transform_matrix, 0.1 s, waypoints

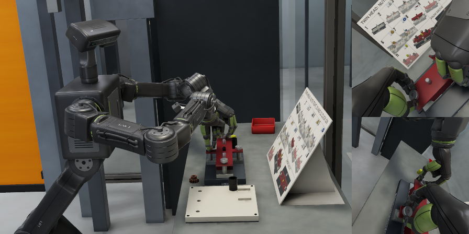R 435 3 90, 0 1 -100, 22 98 1, 16, tips 14 32 124, 25 63 126, 6 63 125, -10 43 56, -22 42 51. L 486 129 92, -1 1 -100, -98 21 1, 16, tips 15 -30 124, 24 -62 125, 6 -61 125, -10 -43 56, -22 -42 50. Base. Camera 525 -1689 703, -12 95 -28, 99 10 -7
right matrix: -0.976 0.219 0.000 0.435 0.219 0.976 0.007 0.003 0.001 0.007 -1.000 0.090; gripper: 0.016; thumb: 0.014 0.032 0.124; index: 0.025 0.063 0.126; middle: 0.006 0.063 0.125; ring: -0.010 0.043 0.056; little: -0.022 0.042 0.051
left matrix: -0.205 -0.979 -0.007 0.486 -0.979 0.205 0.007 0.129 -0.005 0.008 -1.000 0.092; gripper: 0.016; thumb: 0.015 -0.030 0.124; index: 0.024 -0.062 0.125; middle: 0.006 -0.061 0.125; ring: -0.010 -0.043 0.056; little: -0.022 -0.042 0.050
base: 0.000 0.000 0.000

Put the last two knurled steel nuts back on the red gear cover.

right matrix: -0.727 0.687 0.004 0.435 0.687 0.727 0.005 0.004 0.001 0.007 -1.000 0.090; gripper: 0.002; thumb: 0.017 0.048 0.119; index: 0.022 0.053 0.122; middle: 0.006 0.057 0.123; ring: -0.010 0.042 0.056; little: -0.021 0.042 0.051
left matrix: -0.694 -0.720 -0.008 0.487 -0.720 0.694 0.010 0.129 -0.001 0.012 -1.000 0.092; gripper: 0.002; thumb: 0.017 -0.051 0.117; index: 0.023 -0.054 0.122; middle: 0.006 -0.053 0.122; ring: -0.010 -0.042 0.056
base: 0.000 0.000 -0.001
